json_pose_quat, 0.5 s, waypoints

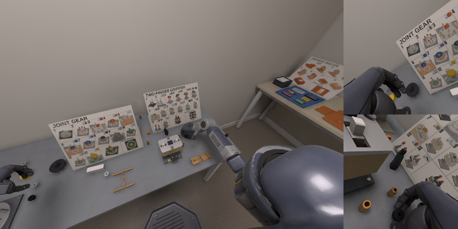R 508 -286 21, 0 0 -100, 86 51 0, 24, tips 16 27 125, 24 66 126, 7 66 126, -10 40 66, -21 39 59. L 405 438 252, 17 3 -98, -97 -18 -17, 25, tips 15 -27 125, 24 -67 126, 6 -67 126, -10 -41 66, -22 -39 60. Base. Head -20 46. Camera 108 -27 726, 65 -24 -72, -34 -94 0
{"right": {"position": [0.508, -0.286, 0.021], "rotation": [0.001, -0.497, -0.868, 0.001], "gripper": 0.024, "thumb": [0.016, 0.027, 0.125], "index": [0.024, 0.066, 0.126], "middle": [0.007, 0.066, 0.126], "ring": [-0.010, 0.040, 0.066], "little": [-0.021, 0.039, 0.059]}, "left": {"position": [0.405, 0.438, 0.252], "rotation": [0.066, -0.765, 0.638, -0.057], "gripper": 0.025, "thumb": [0.015, -0.027, 0.125], "index": [0.024, -0.067, 0.126], "middle": [0.006, -0.067, 0.126], "ring": [-0.010, -0.041, 0.066], "little": [-0.022, -0.039, 0.060]}, "base": [0.000, 0.000, 0.000], "head": [-0.350, 0.800]}

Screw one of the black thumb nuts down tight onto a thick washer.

{"right": {"gripper": 0.004, "thumb": [0.016, 0.038, 0.122], "index": [0.023, 0.059, 0.124], "middle": [0.006, 0.059, 0.123], "ring": [-0.010, 0.040, 0.063], "little": [-0.021, 0.039, 0.057]}, "left": {"thumb": [0.014, -0.027, 0.125], "ring": [-0.010, -0.041, 0.065]}}
